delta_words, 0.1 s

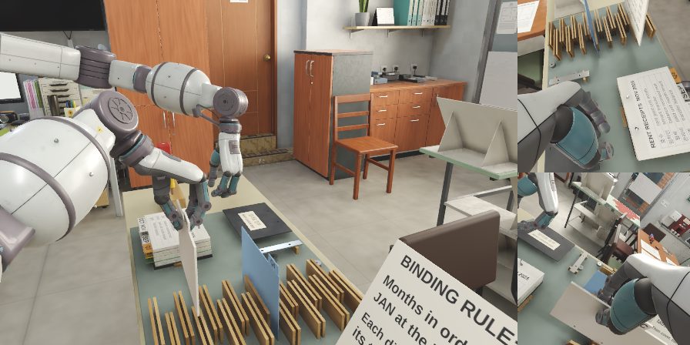R -161 354 686, 1 100 -1, 93 0 36, 0, tips 21 49 153, 33 67 154, 9 67 154. L -137 420 1028, -43 86 28, -49 -49 72, 18, tips 21 -39 153, 30 -77 154, 6 -77 155. Base. Camera 1351, -1 34 94, 100 2 0

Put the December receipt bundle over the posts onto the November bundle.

R left 21 away 55 tipaway 0t503525490i498489496m498487494 L left 1t500501500i500500500m500499500 B500500500
